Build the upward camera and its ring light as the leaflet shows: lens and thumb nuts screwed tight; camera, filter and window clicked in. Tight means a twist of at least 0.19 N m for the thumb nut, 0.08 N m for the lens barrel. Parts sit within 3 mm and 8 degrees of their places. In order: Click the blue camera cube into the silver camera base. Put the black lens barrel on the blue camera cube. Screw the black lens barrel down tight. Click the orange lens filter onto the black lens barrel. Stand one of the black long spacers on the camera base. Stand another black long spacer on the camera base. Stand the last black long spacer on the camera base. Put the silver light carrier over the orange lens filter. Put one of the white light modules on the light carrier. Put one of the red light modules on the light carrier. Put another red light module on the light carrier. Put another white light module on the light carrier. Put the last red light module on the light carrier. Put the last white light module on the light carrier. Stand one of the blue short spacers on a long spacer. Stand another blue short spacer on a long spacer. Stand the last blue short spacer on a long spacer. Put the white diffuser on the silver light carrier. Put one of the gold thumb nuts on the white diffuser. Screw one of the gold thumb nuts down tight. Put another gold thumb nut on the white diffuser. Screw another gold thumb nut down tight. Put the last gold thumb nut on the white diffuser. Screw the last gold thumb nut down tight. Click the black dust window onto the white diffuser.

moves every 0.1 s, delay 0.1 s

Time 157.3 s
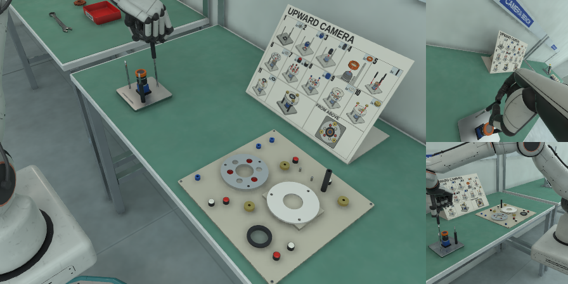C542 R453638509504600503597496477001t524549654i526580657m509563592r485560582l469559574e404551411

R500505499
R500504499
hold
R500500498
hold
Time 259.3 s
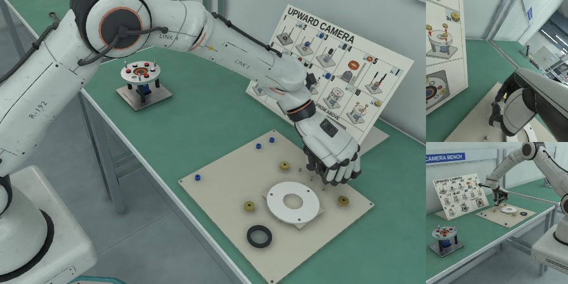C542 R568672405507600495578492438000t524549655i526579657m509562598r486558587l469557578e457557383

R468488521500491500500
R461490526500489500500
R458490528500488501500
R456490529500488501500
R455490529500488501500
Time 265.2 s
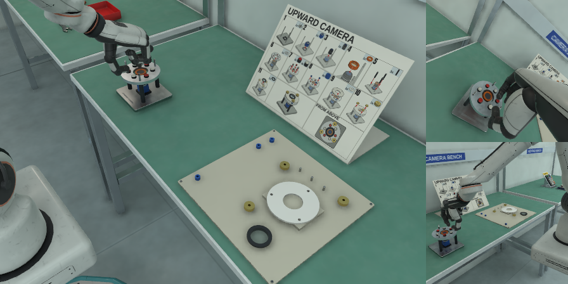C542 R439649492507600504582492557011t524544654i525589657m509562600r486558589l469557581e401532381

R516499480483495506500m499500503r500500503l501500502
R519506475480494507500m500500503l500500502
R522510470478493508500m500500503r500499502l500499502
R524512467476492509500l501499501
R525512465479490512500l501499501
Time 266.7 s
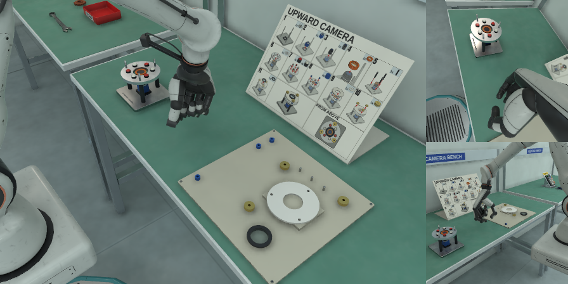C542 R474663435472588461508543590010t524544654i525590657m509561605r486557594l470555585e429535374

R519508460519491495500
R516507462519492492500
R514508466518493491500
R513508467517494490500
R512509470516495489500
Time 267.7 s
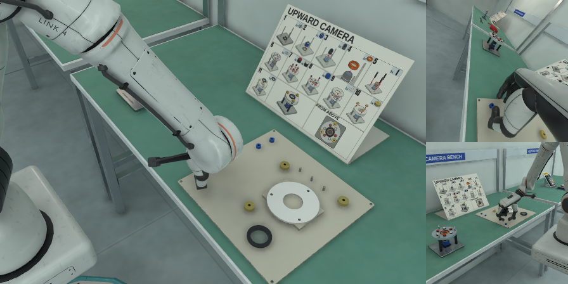C542 R488675408499600510491490599010t524544654i525590657m509561605r486557594l470555585e436535357

R499499500
hold
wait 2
R499500500
hold
hold
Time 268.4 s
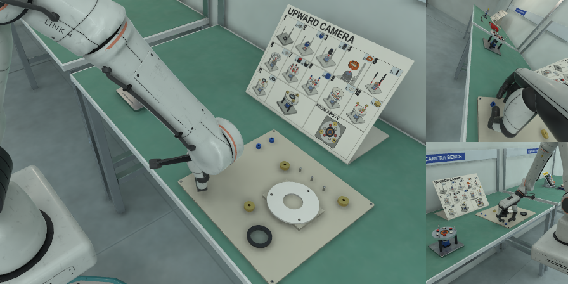C542 R488676409499600509490491599010t524544654i525590657m509561605r486557594l470555585e435535358

R499499500
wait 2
R499504501
R498508501
R498508501499500499500
R499505500
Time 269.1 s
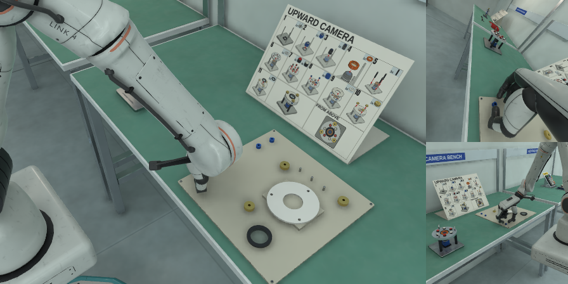C542 R488678409499600508490492599010t524544654i525590657m509561605r486557594l470555585e437535358

R499502500500500500500
hold
hold
Rt500504500i500495500
hold
Rt500504501i501495500
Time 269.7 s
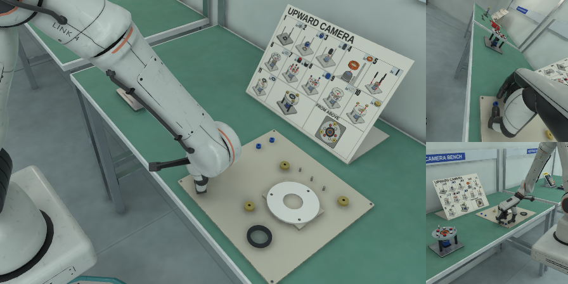C542 R488679409499600508490492599007t524546654i525588657m509561605r486557594l470555585e437536359

Ri501495500
Rt500502500i501495500
Rt500503500i500495500
Rt500504500i500494500
Rt500504500i500494500
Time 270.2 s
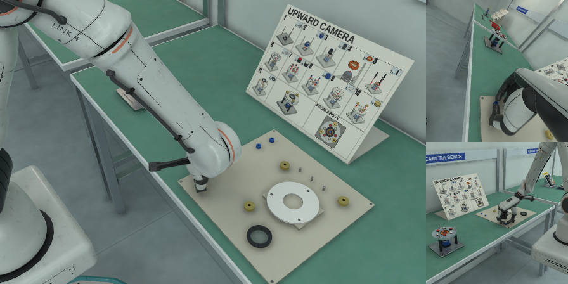C542 R488679409499600508490492599000t524551655i526581657m509561605r486557594l470555585e437536359

Rt500500499i500499499
Rt501502498i501497498m500501498r500500498l500501498
Rm500500496r500500496l501501497
Rt500503499m500500495r500500496l501501496
Rt500503499m500500496r500500496l501501496
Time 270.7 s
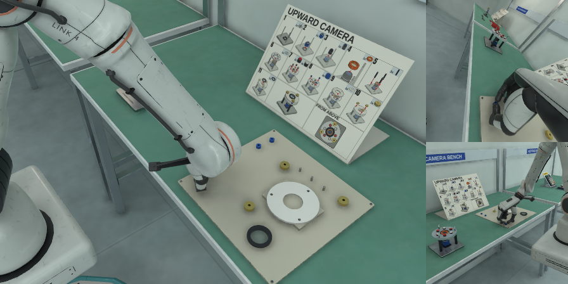C542 R488679409499600508490492599000t524551655i526579657m509562602r486557591l470556582e437536359

Rm500500497r500501497
Rm500500498r500501497l500500498
R499497499
R499493499
R499486503
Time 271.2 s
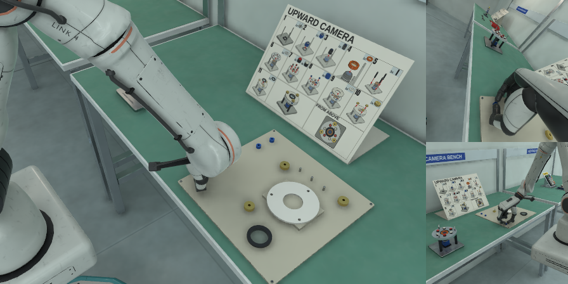C542 R488678409499600508490492599000t524551655i526579657m509562598r486558586l469557578e436535358

R497480509
R493479519500497500500
R489484529500494500500
R486488538500492500500
R485488544500492500500
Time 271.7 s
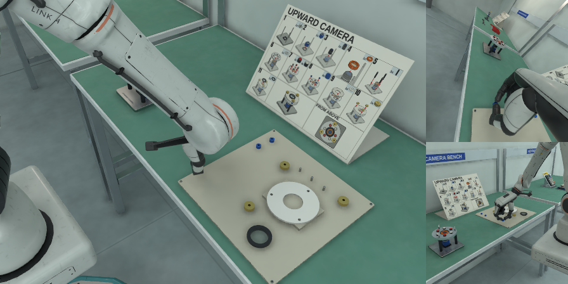C542 R484669419499600508484492598000t524551655i526579657m509562598r486558586l469557578e429533361

R484487547501492500500
R483486548501492500500
R483487546501492500500
R482487547502492500500
R483487547502492501500
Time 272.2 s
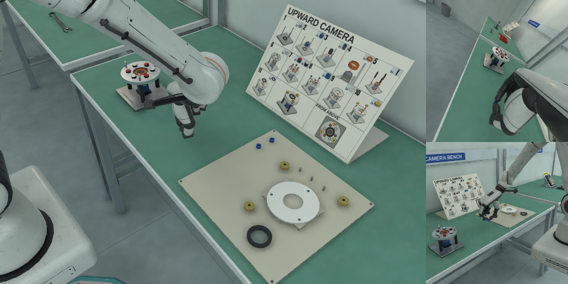C542 R475663445498600506469493595000t524551655i526579657m509562598r486558586l469557578e427534370

R483486547502492501500
R483487547502492500500
R482487547501492500500
R483487547501492500500
R483486547502492501500
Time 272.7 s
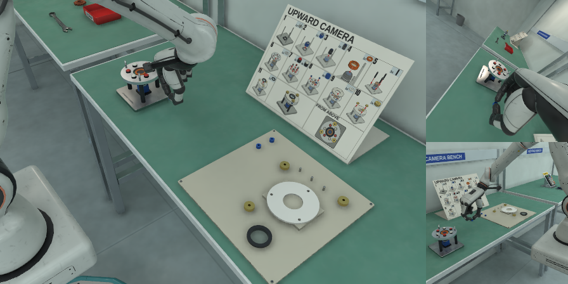C542 R466656472497600506454493589000t524551655i526579657m509562598r486558586l469557578e428538382

R483487546502492501500
R483486547502492500500
R483487546501493500500
R483487546501493500500
R486490540502493500500
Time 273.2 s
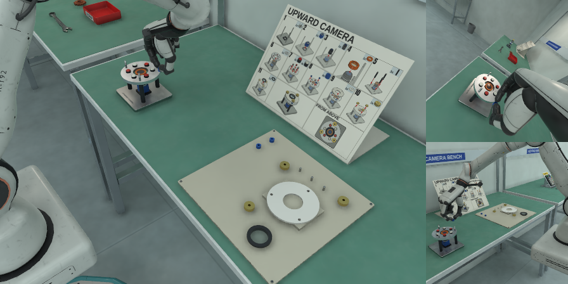C542 R457649498496600505441493581000t524551655i526579657m509562598r486558586l469557578e429546396

R489493532502494501500
R492500522502496501500
R496510512
R498512504
R500506500501500500500
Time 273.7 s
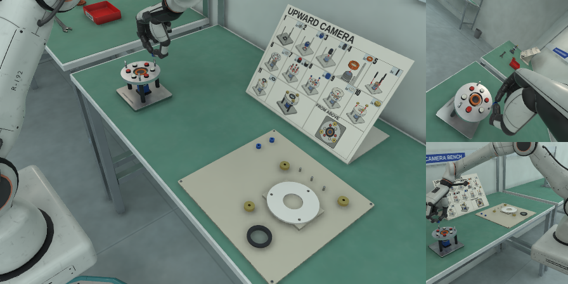C542 R452649512495600506435492576000t524551655i526579657m509562598r486558586l469557578e431553405

hold
hold
R500499498t502503499m500500499
hold
hold
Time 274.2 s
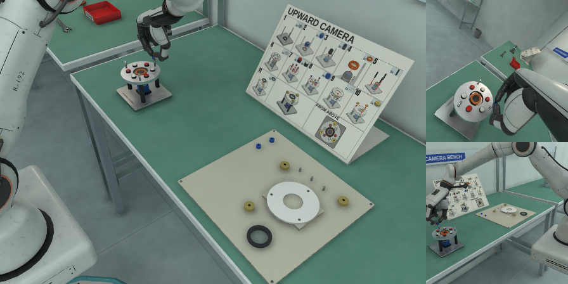C542 R452650512495600506435492575000t525551655i526579657m509562597r486558586l469557578e431553404

R500498498
hold
hold
R500499498
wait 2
R501501499
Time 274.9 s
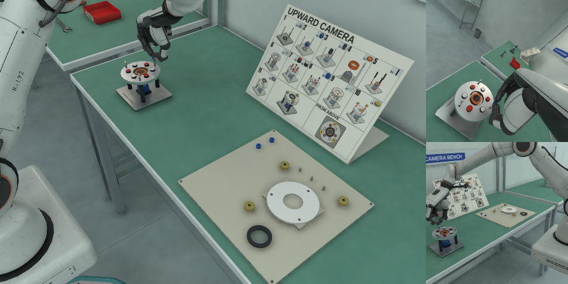C542 R452650512495600506435492575000t525551655i526579657m509562597r486558586l469557578e431553404

R501504498
R500503498
hold
R500499499
hold
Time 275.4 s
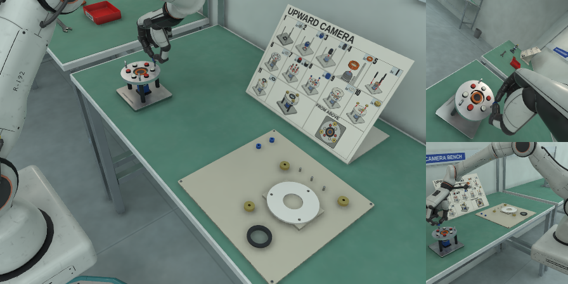C542 R452652512495600506435492575000t526551655i526579657m509562597r486558586l469557578e431553405

R500500499
R500505498
R500511498
R500512499
R500508499
R499503498
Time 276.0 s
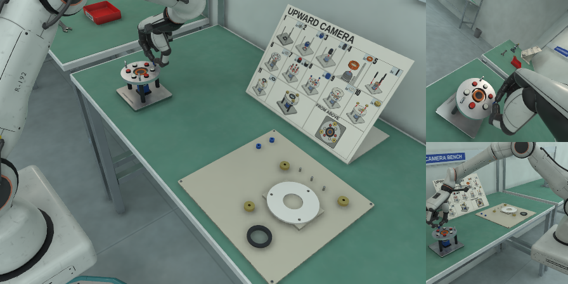C542 R452656512495600506435492576000t526551655i526579657m509562597r486558586l469557578e432555406

hold
Rt499503499
R500499499
Rt500502499i500498499
Rt501501500i500499500
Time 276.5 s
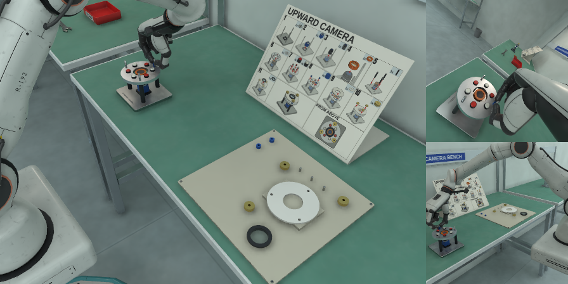C542 R452657512495600506435492575000t524551655i526579657m509562597r486558586l469557578e432555406

Rt501499500i500501500
Rt501498500i500502500
R500498498t500497500i500503500
R500494498t500493500i499508500m500500503r500500503l500500502
R500487499t499494499i498509499m500499505r500498504l501498504
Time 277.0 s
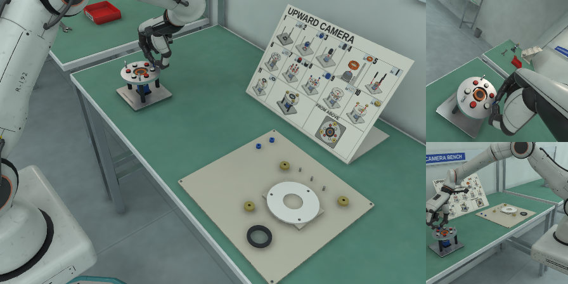C542 R452657511495600506435492575002t525548655i526582657m509562597r486558586l469557578e432555406

R501478498i499506499m500500506r500498504
R503473496t499499500m500500503r500500503l500500502
R510480489500502500500m500501503r500500503l500500502
R518490481500504500500r500501502
R527502473500505500500r500500502l501500502
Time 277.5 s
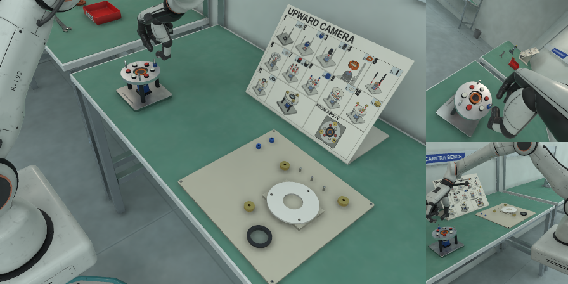C542 R455647509495600507436492577011t524543655i525590656m509562604r486557593l469555583e431550401

R533508468500506500500m500500501
R536511465500507501500
R537511464500507500500
R538511463499507500500
R538511462499507500500
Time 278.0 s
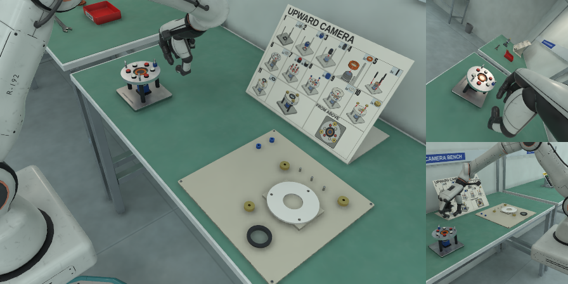C542 R474652491495600508447491584011t524543655i525590656m509562605r486557594l470555585e437547392

R538511462499507500500
R538512463499508499500
R537512463499508499500
R537511464500507500500
R537511463500507500500
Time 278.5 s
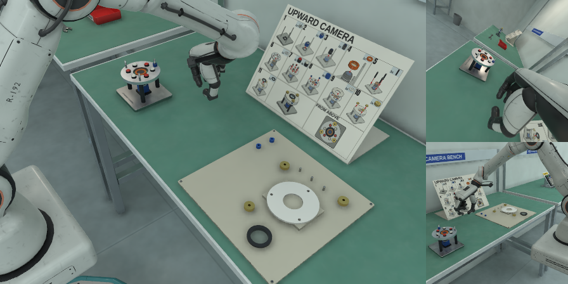C542 R495659471496600508460491591011t524543655i525590656m509562605r486557594l470555585e445548384

R537512464499507499500
R537512463499507499500
R537511464499507499500
R537511463499507499500
R536512464499507500500
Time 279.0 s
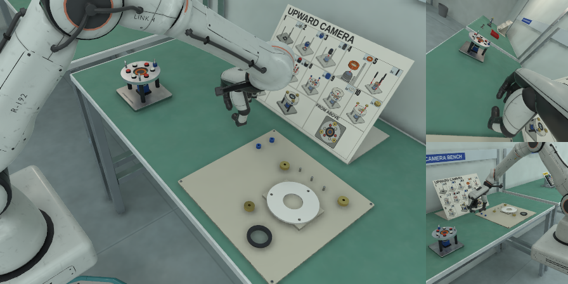C542 R516665451497600509472491596011t524543655i525590656m509562605r486557594l470555585e454552376

R531512469500507500500
R526513475500506499500
R514515485
R506516494
R501511498
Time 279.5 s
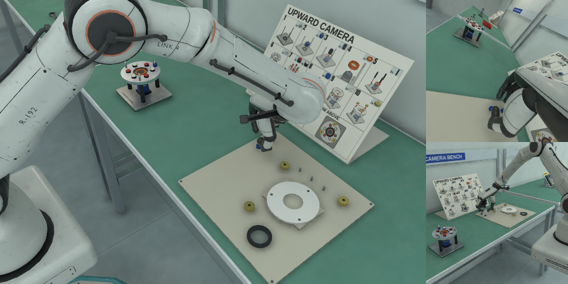C542 R530673438498600509481490598011t524543655i525590656m509562605r486557594l470555585e462558372

hold
hold
hold
hold
hold
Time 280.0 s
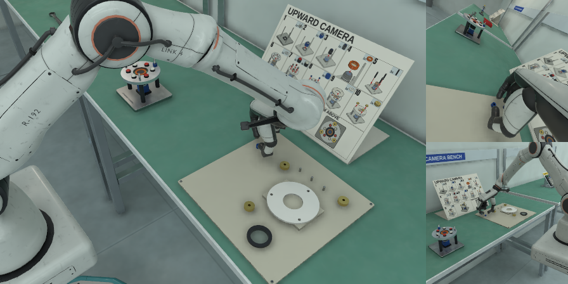C542 R530675437498600509481491598011t524543655i525590656m509562605r486557594l470555585e462558372

R499499500
R499499501
hold
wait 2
R500504500
R500508500
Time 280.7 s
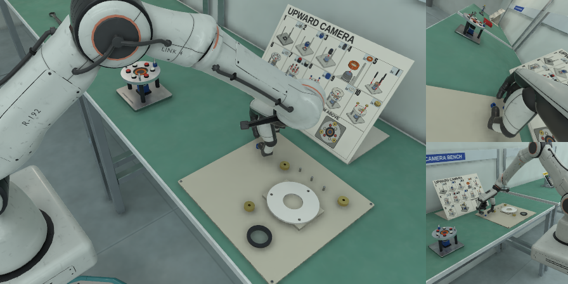C542 R530675438498600509481491598011t524543655i525590656m509562605r486557594l470555585e462558373

R499508500
R499505500500501500500
hold
hold
hold
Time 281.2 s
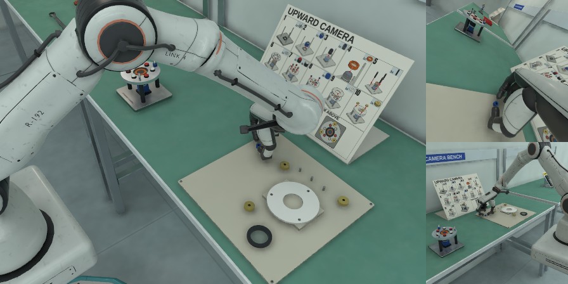C542 R530679438498600509482491598011t524543655i525590656m509562605r486557594l470555585e463559373

Rt500505500i500495500
hold
Rt500504500i500495500
Rt500503500i501495500
Ri501495500
Rt500503500i500495500
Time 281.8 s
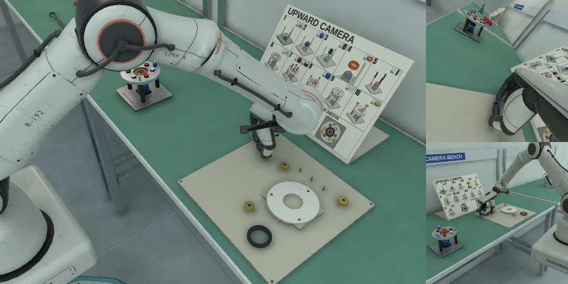C542 R530679438498600509482491598002t524549655i526582657m509562605r486557594l470555585e463559373

Rt500504500i500495500
Rt500504500i500498500
Rt500501498i500498498m500500499r500501499l500500499
Rm500500496r500501496l500501497
Rm500500495r500500496l501500496
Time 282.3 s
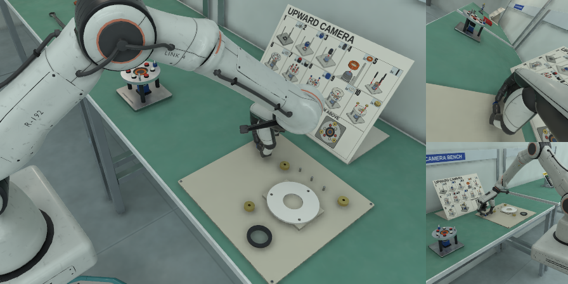C542 R530679438498600509482491598000t524551655i526579657m509562604r486557593l470555584e463559373

Rt501503499i501497499m500500495r500500496l501501496
Rm500500496r499501496l500501497
hold
hold
R499495500
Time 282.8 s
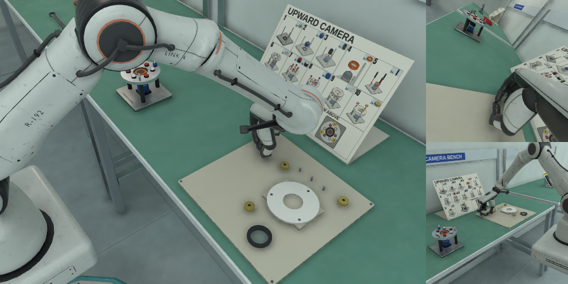C542 R530679438498600509482491598000t524551654i527579657m509562598r486558587l469557579e463559373

R498489500
R493481503
R486477508
R476480515
R466485520
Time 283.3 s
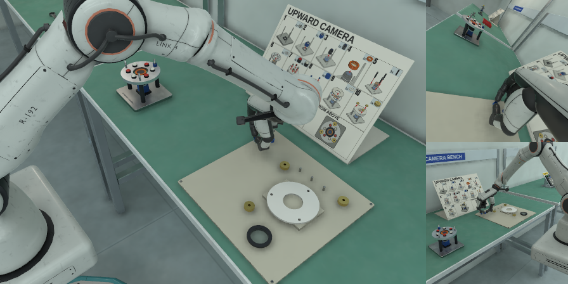C542 R526671441499600509482491598000t524551655i527579657m509562597r486558587l469557579e457553373

R460487523
R456485526
R455484526
R455485526
R456485526
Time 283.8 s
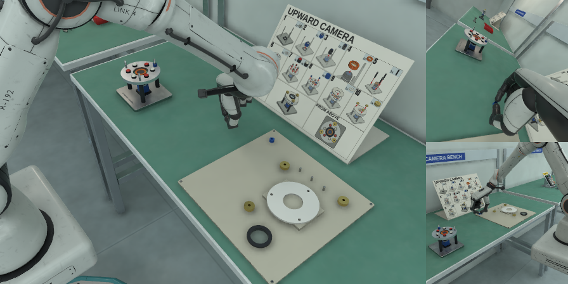C542 R503663454499600508482492598000t524551654i527579657m509562597r486558587l469557579e441542376

R455484527
R455484526
R455485526
R455485526
R455485525
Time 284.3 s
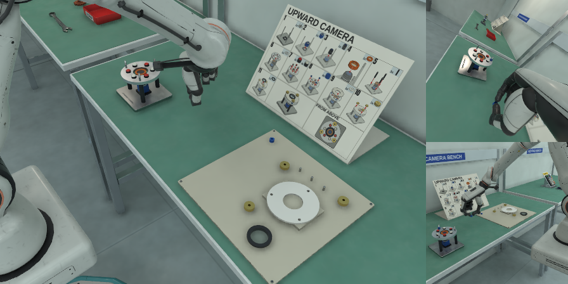C542 R479656469499600508482492598000t524551654i527579657m509562597r486558587l469557579e426535377

R455484525
R456484526
R455485526
R457486524
R464489520
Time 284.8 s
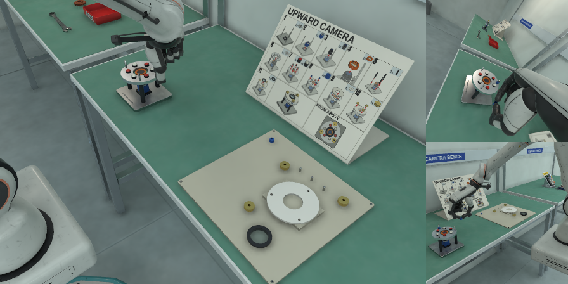C542 R454648484499600508482492598000t524551654i527579657m509562597r486558587l469557579e415532377

R472494516
R482504509
R491511504
R497509500
R500503499
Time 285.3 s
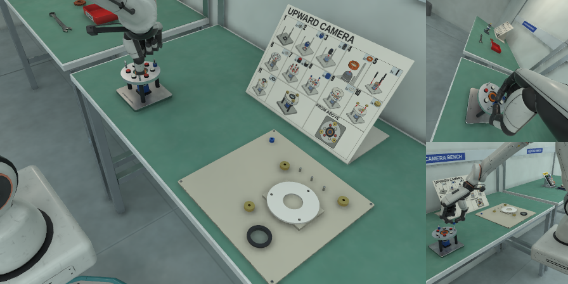C542 R443649491498600508482492598000t524551654i527579657m509562597r486558587l469557579e413532379

hold
hold
hold
hold
R501498498
hold
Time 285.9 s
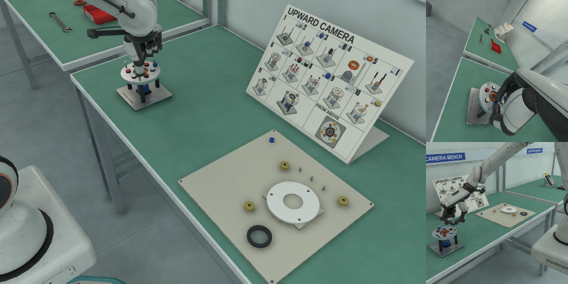C542 R443650491498600509482491598000t524551654i527579657m509562597r486558587l469557579e414532379

R501499498
hold
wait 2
R499502498
R499504497
R499505498
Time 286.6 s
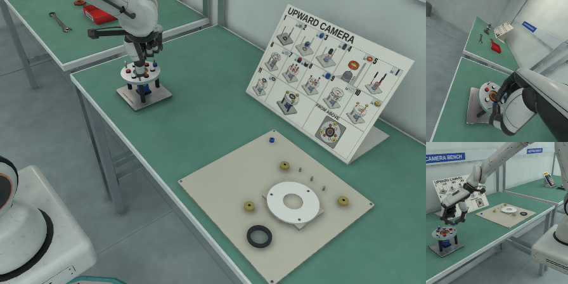C542 R443651490498600508482491598000t524551654i527579657m509562597r486558587l469557579e414532379

R500504498
hold
hold
hold
R499505499
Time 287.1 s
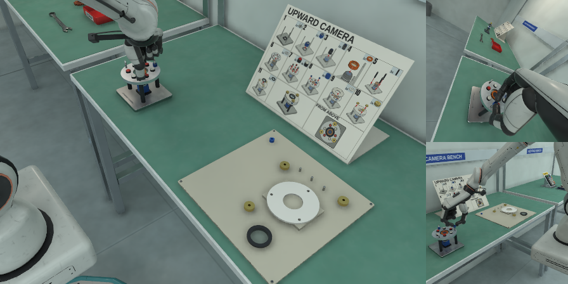C542 R443652490498600509482491598000t524551654i527579657m509562597r486558587l469557579e414533380

R499512499
R500512499
R500508499
R500503498
R500501498
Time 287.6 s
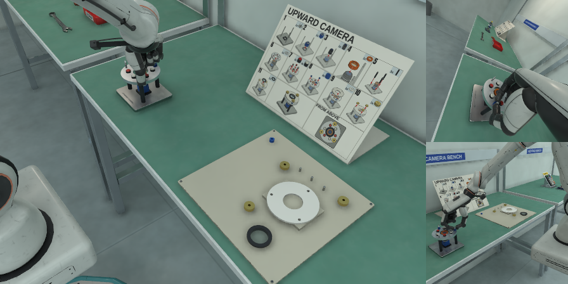C542 R443657490498600508482491598000t524551654i527579657m509562597r486558587l469557579e415534382

hold
hold
Rt501502499i500498499l501500499
R500498499t500501500i500499500l500500499
Rt500499500i500501500l500500501
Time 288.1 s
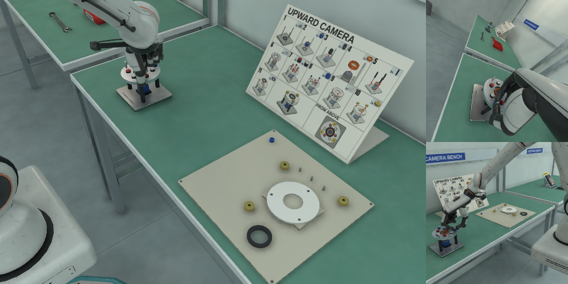C542 R443657490498600508482491598000t524551655i526579657m509562597r486558587l469557578e416534382

R500498499500499500500t500498500i500502500l500500501
R500494499t500497500i500503500
R501489498t500493500i499508500m500500503r500500503l501500502
R503481497500501500500i499508500m500500506l501499504
R507477495500500500500t500497500i499506500m499500506r500500503
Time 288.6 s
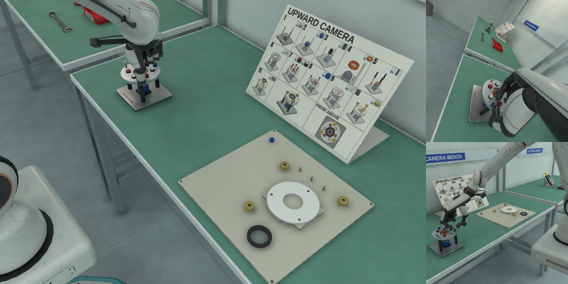C542 R444653490498600508482491598009t524544655i526587657m509562601r486558589l469556581e415533380

R515485492500498500500m499500504r500500503
R525497487500495500500l501500502
R536506483500494500500m500500501r500499502
R543509480500494501500r500499502
R546510478499493501500
